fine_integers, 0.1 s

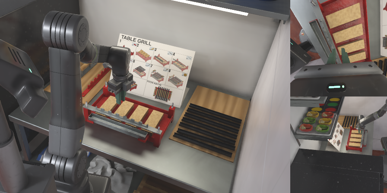R 458 -100 168, 3 0 -100, 88 -48 2, 18. Base. Camera -506 -308 982, 78 8 -62, 15 -99 6
45849,-10033,16831,26840,15999,299,1787,0,0,0

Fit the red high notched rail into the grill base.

49607,-7348,17508,27924,13725,471,1787,-5,-19,0
